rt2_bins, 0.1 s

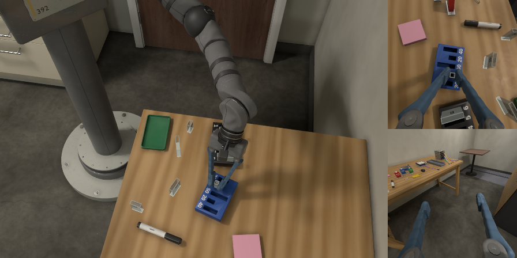R 316 -603 199, 92 -9 -37, -4 -99 13, 124. L 747 122 46, 26 -43 -86, -88 -47 -3, 12. Camera 1103 -193 1103, -44 29 -85, 57 82 -1

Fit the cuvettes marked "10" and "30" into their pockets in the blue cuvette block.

0 128 128 128 128 128 128 0 128 128 129 128 128 128 210
